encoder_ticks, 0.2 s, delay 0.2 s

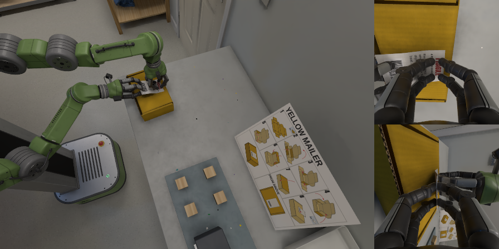R joints -44 -23 51 71 -35 -58 71, 568 63 111, 93 7 -37, 37 3 93, 0, tips 18 -4 145, 18 6 145, -18 5 146, -18 -4 146. L joints -13 38 36 25 43 -123 -120, 650 68 96, 0 0 -100, 100 7 0, 5, tips 18 10 147, 18 -11 147, -18 -10 147, -18 11 147. Torso joints 691. Base. Camera 586 -469 885, 15 34 -93, 94 -34 3
1548,1783,2631,2861,1645,1385,2856,0,18,-4,145,18,6,145,-18,5,146,-18,-4,146,1901,2481,2462,2334,2535,643,684,5,18,10,147,18,-11,147,-18,-10,147,-18,11,147,691,0,0,2048

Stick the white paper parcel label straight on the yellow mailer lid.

1549,1784,2631,2860,1646,1386,2855,0,18,19,130,18,-29,122,-18,-35,115,-18,35,115,1903,2478,2446,2341,2524,664,669,5,18,11,147,18,-10,147,-18,-11,147,-18,11,147,691,0,0,2048
